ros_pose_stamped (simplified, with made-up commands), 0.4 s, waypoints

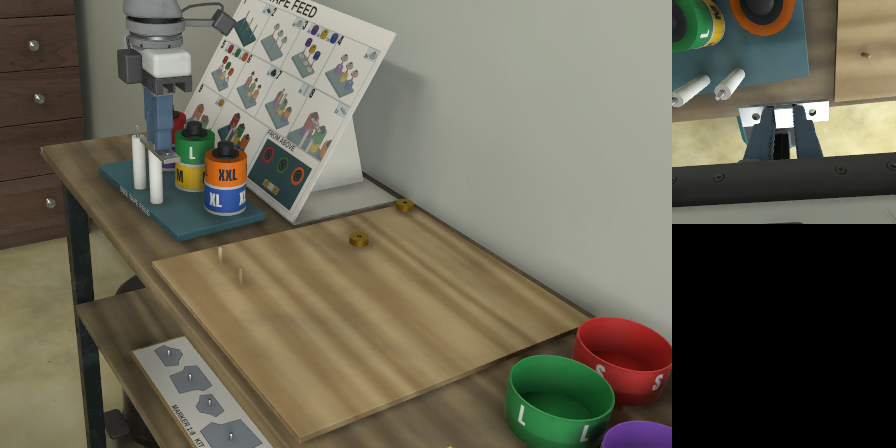R 377 -92 958, -1 -1 -100, 0 -100 1, 17. Camera 41 -984 1319, 51 73 -45, 84 -54 7
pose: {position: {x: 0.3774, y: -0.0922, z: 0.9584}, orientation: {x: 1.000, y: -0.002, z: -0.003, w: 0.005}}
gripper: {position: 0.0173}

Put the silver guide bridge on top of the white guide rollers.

pose: {position: {x: 0.3909, y: -0.0138, z: 0.9675}, orientation: {x: 0.999, y: 0.031, z: -0.006, w: 0.000}}
gripper: {position: 0.0115}
